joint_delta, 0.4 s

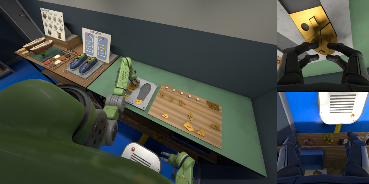R joints -5 -43 4 122 149 100 64, 189 -187 686, 0 0 -100, 0 100 0, 126, tips 18 -74 147, 18 74 147, -18 74 147, -18 -74 147. L joints 20 11 49 46 152 117 4, 607 335 869, 23 -13 -96, 48 88 0, 18, tips 18 17 130, 18 -17 131, -18 -17 131, -18 17 131. Torso joints 700. Base. Head 27 54. Camera 97 34 1537, 52 26 -81, 46 -89 0

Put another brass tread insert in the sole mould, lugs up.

R500501501499500501499500i500500500m500500500r500500500 L421367591577473580389501t500500500i500500500m500500500r500500500 B500500500
